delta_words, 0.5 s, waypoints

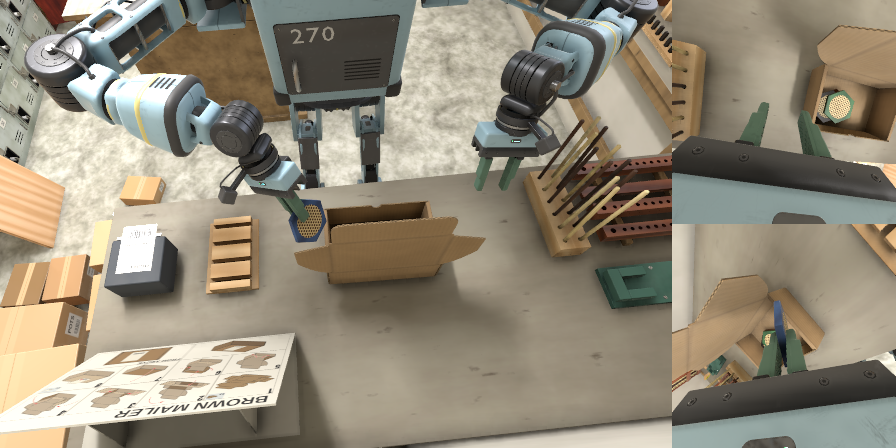R -95 661 370, 40 87 -29, -75 49 44, 8. L 284 644 423, -7 93 -36, -99 -10 -6, 40. Base. Camera 840, -3 89 46, 100 4 0

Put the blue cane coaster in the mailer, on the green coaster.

R right 143 down 17 away 8 tipnear 9 ccw 25 tipright 12 close 2 L right 0 B500500500
